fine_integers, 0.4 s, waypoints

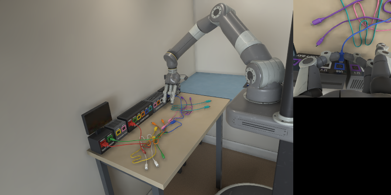R 642 -175 51, 0 2 -100, -16 99 2, 10, tips 0 -19 157, 30 108 170, 0 14 160, -30 99 175. Base. Camera -143 940 653, 63 -67 -40, -76 -64 -13
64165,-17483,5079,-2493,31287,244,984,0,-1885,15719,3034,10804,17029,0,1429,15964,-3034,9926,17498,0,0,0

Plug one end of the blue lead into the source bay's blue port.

64147,-17488,5094,-2489,31280,244,0,0,-35,14558,3034,12019,16067,0,-1563,13888,-3034,12532,15698,4,0,1
